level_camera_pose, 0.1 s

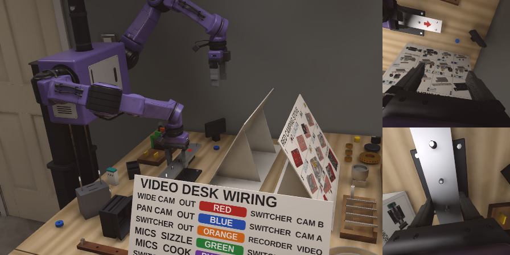R -104 681 1339, 0 100 0, -93 0 38, 56. L 81 414 1514, 0 100 0, 38 0 93, 94. Base. Camera 755, -3 37 93, 100 8 0
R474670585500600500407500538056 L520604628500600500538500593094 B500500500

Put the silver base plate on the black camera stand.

R474670585500600500407500537072
